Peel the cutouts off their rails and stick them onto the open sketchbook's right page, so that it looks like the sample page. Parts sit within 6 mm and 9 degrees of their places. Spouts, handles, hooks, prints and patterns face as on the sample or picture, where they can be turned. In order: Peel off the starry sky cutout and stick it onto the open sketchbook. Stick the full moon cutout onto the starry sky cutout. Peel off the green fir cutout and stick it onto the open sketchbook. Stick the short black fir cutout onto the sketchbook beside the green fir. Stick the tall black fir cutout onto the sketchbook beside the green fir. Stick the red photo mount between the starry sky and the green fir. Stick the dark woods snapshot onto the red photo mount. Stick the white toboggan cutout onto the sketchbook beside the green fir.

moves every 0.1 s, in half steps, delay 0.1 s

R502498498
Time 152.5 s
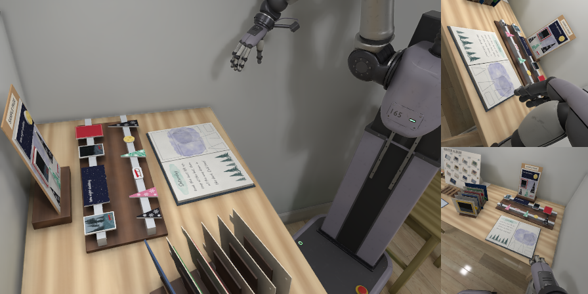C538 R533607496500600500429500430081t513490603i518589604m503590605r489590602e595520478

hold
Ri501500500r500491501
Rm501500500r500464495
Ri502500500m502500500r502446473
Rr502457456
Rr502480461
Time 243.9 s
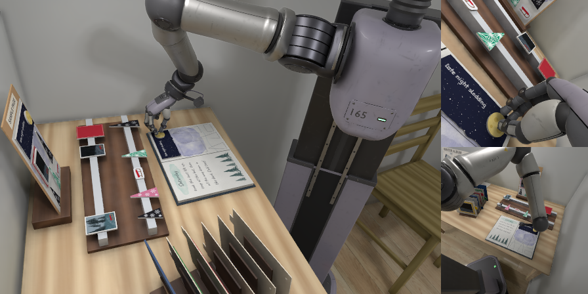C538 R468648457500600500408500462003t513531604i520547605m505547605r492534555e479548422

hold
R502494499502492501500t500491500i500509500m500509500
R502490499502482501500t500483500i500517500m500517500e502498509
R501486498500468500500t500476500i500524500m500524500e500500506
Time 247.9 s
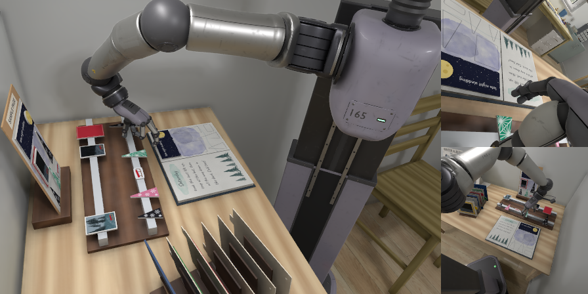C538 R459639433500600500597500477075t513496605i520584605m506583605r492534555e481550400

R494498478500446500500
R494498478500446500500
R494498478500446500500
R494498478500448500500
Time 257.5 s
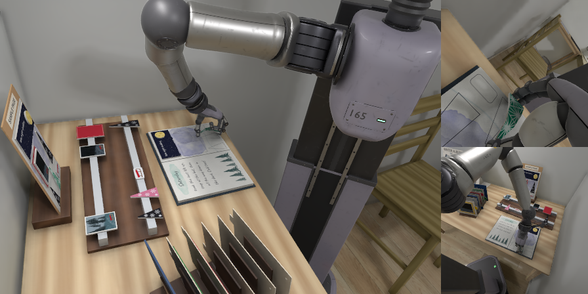C538 R506650462500600500592500540057t513505604i520574605m505574605r492534554e481550402

hold
hold
hold
hold
Ri500501500m500501500r500500501
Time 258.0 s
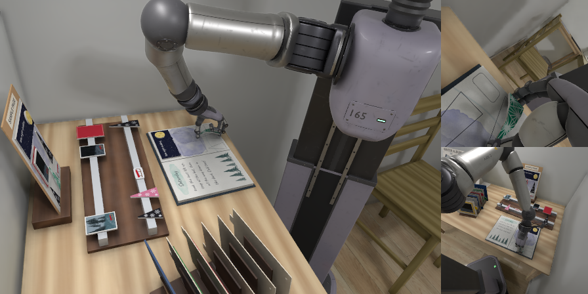C538 R506651463500600501592500540057t513505604i520574605m505574605r492534554e481551402

Rt500497500i500504500m500504500
Rt500494500i500507500m500507500
Rt500493500i500506500m500507500
Ri500504500
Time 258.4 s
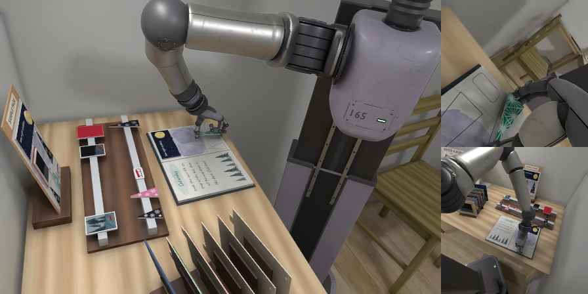C538 R506651463500600501592500540066t512501604i520579605m506579605r492534555e481551402

hold
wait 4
R502494499
R502490499
R502486499
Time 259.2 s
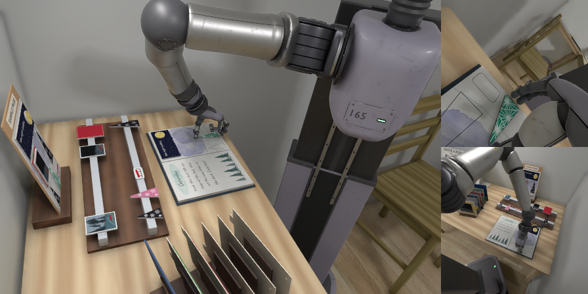C538 R506651463500600501592500540072t512497604i520582605m506582605r492534555e481551402

R502486499
hold
R501492498
hold
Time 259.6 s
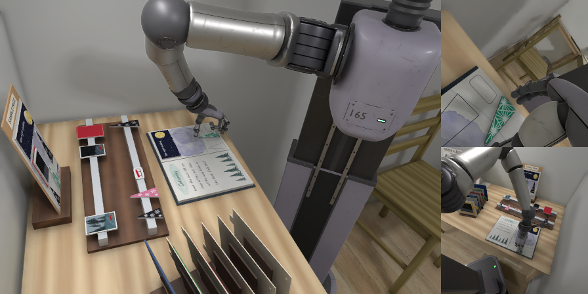C538 R506649462500600501592500540072t512497604i520582605m506582605r492534555e481549401

hold
hold
hold
R502500501t500506500i500495500m500495500
hold
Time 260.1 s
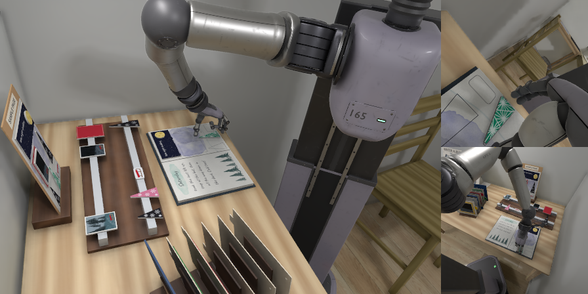C538 R506648462500600501592500540072t512497604i520581605m506581605r492534555e481549401

Rt500505500i500495500m500495500
Rt500505500i500495500m500495500
Rt500505500i500495500m500495500
Rt500505500i500495500m500495500
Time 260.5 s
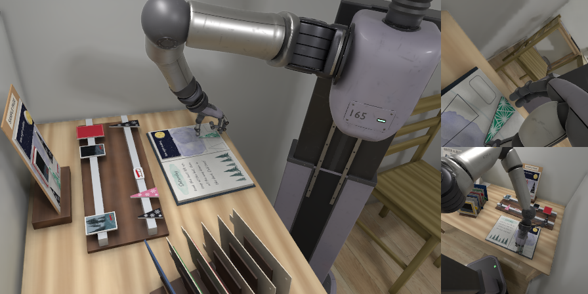C538 R506649463500600501592500540058t513504604i520574605m506575605r492534555e481549401

Rt500505500i500495500m500495500
Rt500505500i500495500m500495500
R502498499t500504500i500495500m500495500
Rt500504500i500495500m500495500
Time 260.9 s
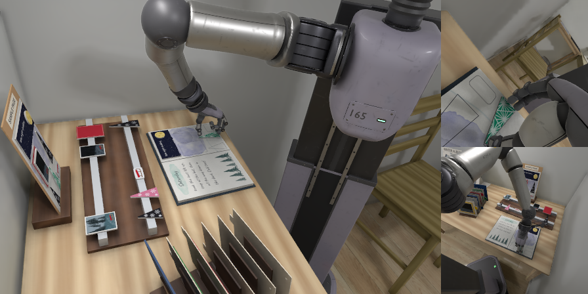C538 R506649463500600501592500540046t513510604i520568605m505569605r492534555e481549401

Rt500504500i500495500m500495500
Rt500504500i500495500m500495500
Rt500504500i500495500m500495500
Rt500504500i500495500m500495500
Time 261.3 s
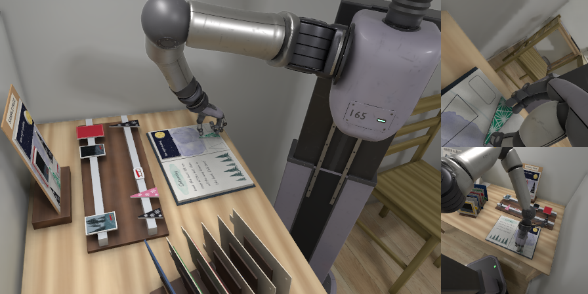C538 R506649463500600501592500540035t513515604i520562605m505562605r492534555e481549401

Rt500504500i500495500m500495500
Rt500504500i500495500m500495500
Rt500504500i500495500m500495500
Rt500504500i500495500m500495500
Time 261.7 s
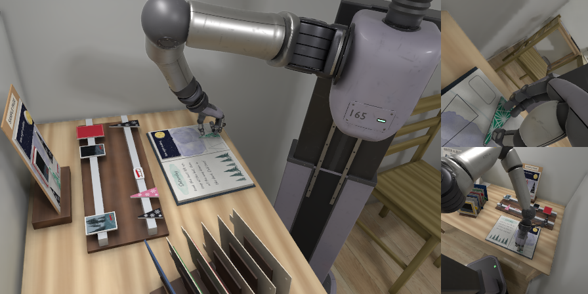C538 R506649462500600501592500540025t513519604i520556605m505556605r492534555e481549401

Rt500505500i500495500m500495500
Rt500505500i500494500m500495500
Rt500505500m500495500
Rt500505500
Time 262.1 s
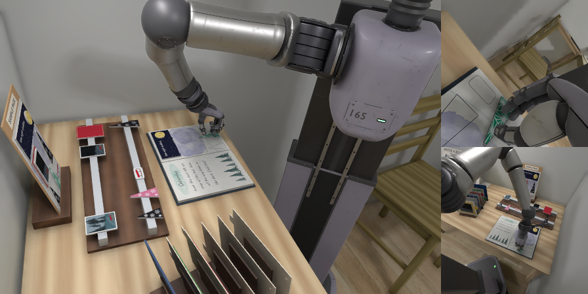C538 R506649462500600501592500540013t513524605i520550606m505550605r492534555e481549401

Rt500505500
Rt500502500i500499500
Rt500505499i500497499m500497499
Rt500502500i501500500m499500500
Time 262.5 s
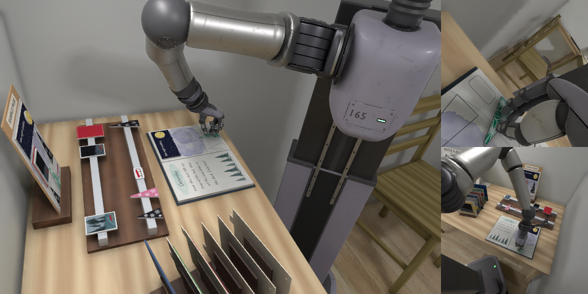C538 R506649462500600501592500540006t513529605i520548606m505547605r492534555e481549401

Ri500501500m500501500
R504500501
R506500502
hold
R506500502
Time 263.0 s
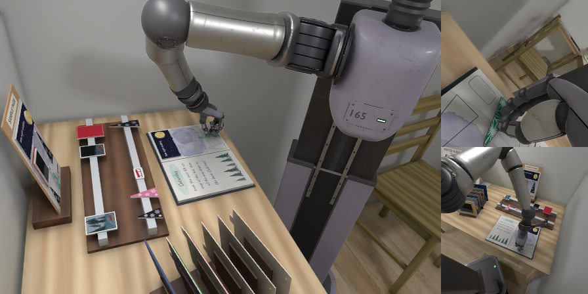C538 R507649463500600501592500540005t513531605i520548605m505548605r492534555e481549401

R506500502
R506500502
R506500502
R506500502
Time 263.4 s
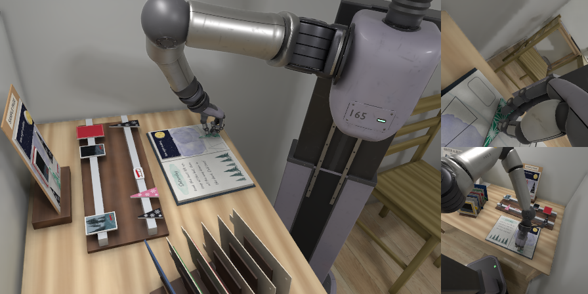C538 R507649463500600501592500540005t513531605i520548605m505548605r492534555e481549402

R506500502
R506500502
hold
R506500502
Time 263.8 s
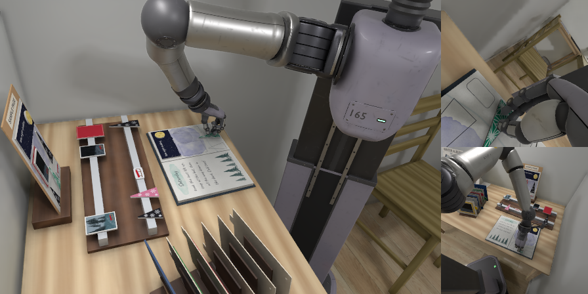C538 R508649463500600501592500540005t513531605i520548605m505548605r492534555e481550403

hold
R506498502
R506498502
R506500502
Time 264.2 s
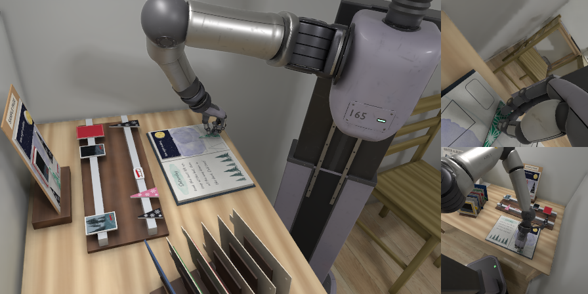C538 R508649464500600500592500540005t513531605i520548605m505548605r492534555e481550403

R506500502
R506500502
R506500502
R506500502
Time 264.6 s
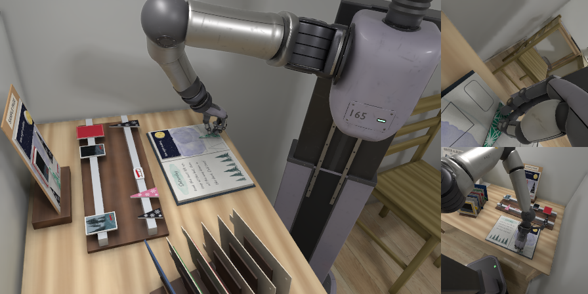C538 R509649464500600501592500540005t513531605i520548605m505548605r492534555e481550404

R506500502
hold
hold
R502502501
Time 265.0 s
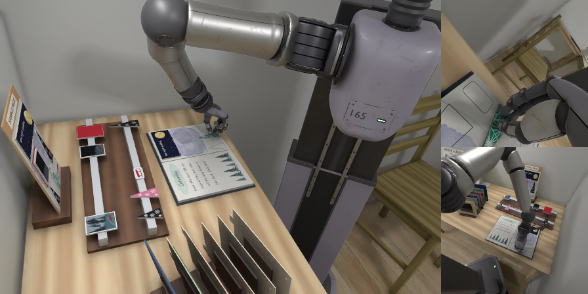C538 R510649465500600501592500540005t513531605i520548605m505548605r492534555e481550404

R502508501
R502512501
hold
R502504499
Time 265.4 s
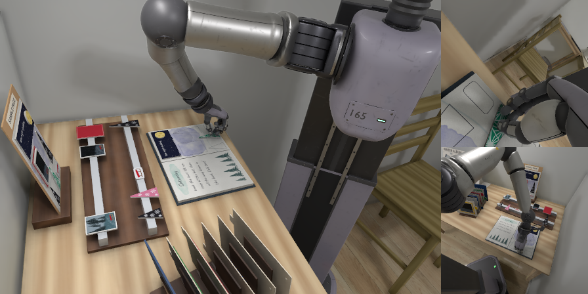C538 R510650465500600501592500540005t513531605i520548605m505548605r492534555e480550405

R501496498
R489492493
R465490482
R456492478
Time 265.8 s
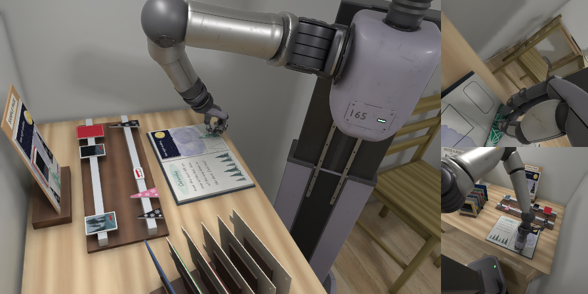C538 R510650465499600500592500540005t513531605i520548605m505548605r492534555e480550405

R465498482
R482506491
R495510497
R499512498
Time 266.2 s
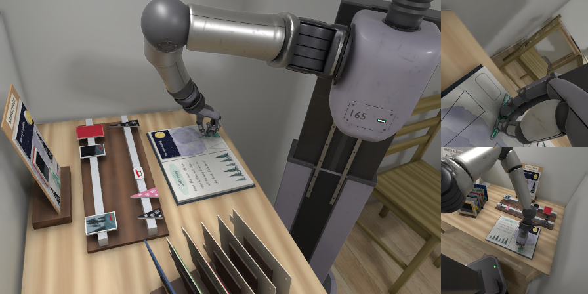C538 R504650462500600501592500540005t513531605i520548605m505548605r492534555e481551400

hold
R501504498
R501496498e499492502
R501490498i500499500
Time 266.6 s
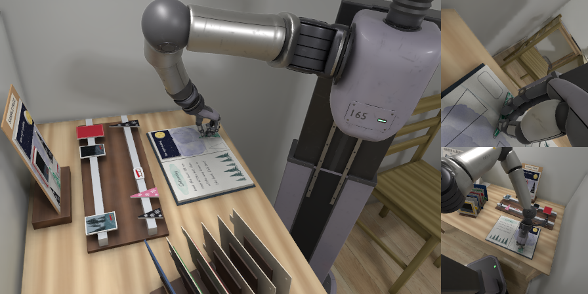C538 R504650462499600501592500540005t513531604i520548605m505548605r492534555e481551400

R502486501
R502486501
R502490499
hold
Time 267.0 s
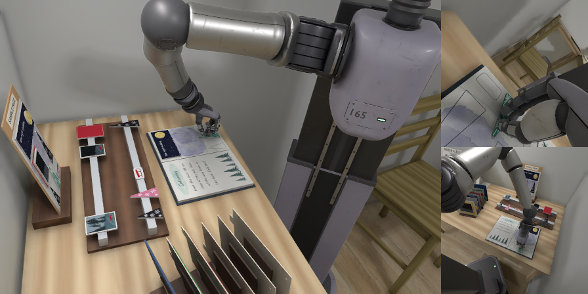C538 R504649462500600501592500540004t513531605i520547605m505548605r492534555e481550400

hold
Ri500501500
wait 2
R502478494t500492500i500508500m500508500
R498458485t500483500i500515500m500517500
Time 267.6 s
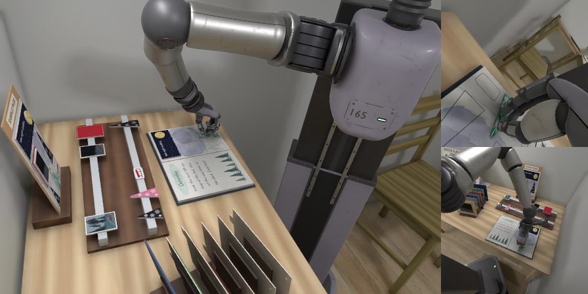C538 R504648462500600501592500540005t513531605i520548605m505548605r492534555e481549400

R487444455t500476500i500521500m500520500
R476444421500502500500t500477500i500523500m500521500
R467460392m500515500
R462476374e556472407
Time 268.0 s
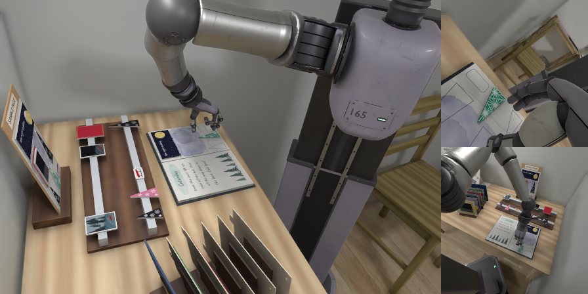C538 R501641455499600501592500539054t513506605i520573606m505572605r492534555e485545393

R459490367500504500500i500502500m500503500
R458496362
R458498362
R458498362498504499500
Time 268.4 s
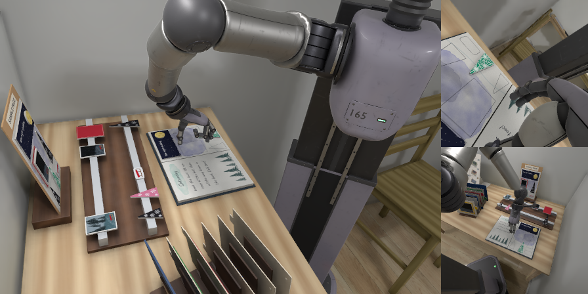C538 R495639435499600501593500538063t513501605i520577606m506577605r492534555e494541379

R458498362
R458498362e545498456
R458500362500502500500e539502463
R458500362500502500500
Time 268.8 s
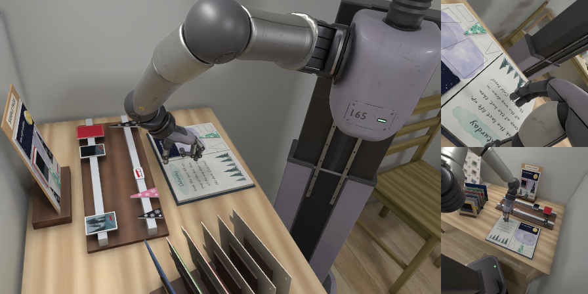C538 R488639414500600501593500537063t513501605i520577606m506577605r492534555e502540369

R458498362500504500500
R458498362
R459498367
R463498376498502499500
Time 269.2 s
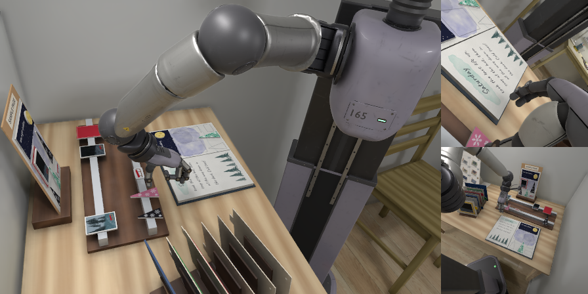C538 R481639393500600501594500535063t513501605i520577606m506577605r492534555e507541364

R471498399
R480498426
R489498458499502502500
hold
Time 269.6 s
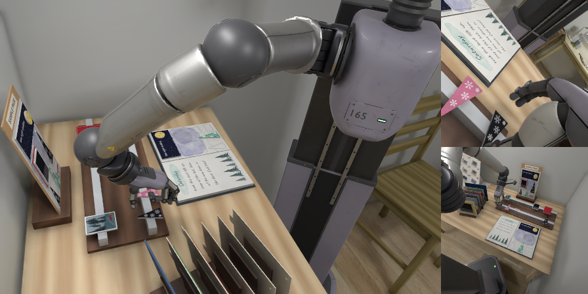C538 R476639377500600501594500535063t513501605i520577606m506577605r492534555e509545362

hold
hold
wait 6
R503504503
R503512503
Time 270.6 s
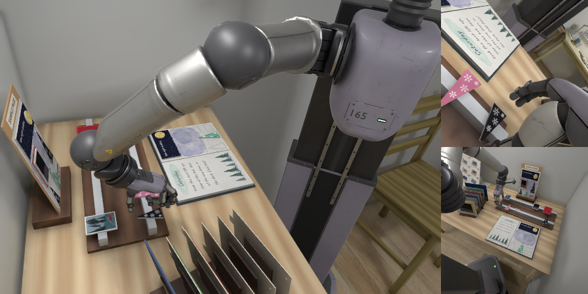C538 R475639376500600501594500534063t513501605i520577606m506577605r492534555e509546362

R503522503498500499500
R504530501
R504534501
R504534501
